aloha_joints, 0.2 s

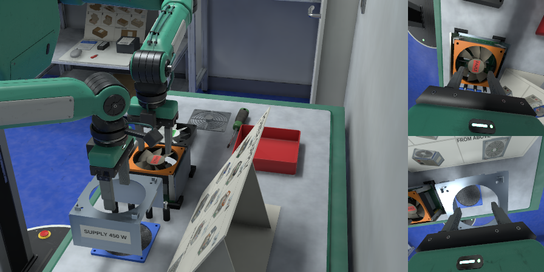R joints 111 69 -117 115 -87 80 43, 508 -382 174, 1 0 -100, 1 -100 0, 73. L joints 89 1 -98 89 89 -82 -2, 505 -134 125, 0 0 -100, 100 0 0, 56. Torso joints 680. Base. Camera 859 -1146 795, -19 84 -52, 98 22 0
[1.549, 0.012, -1.711, 1.549, 1.552, -1.428, -0.028, 0.51, 1.929, 1.199, -2.039, 1.999, -1.515, 1.390, 0.755, 0.66, 0.680, 0.000, 0.000, 0.000]

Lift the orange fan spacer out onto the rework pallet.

[1.544, 0.013, -1.714, 1.552, 1.545, -1.422, -0.027, 0.51, 1.930, 1.283, -2.053, 1.939, -1.535, 1.399, 0.620, 0.70, 0.679, 0.000, 0.000, 0.000]
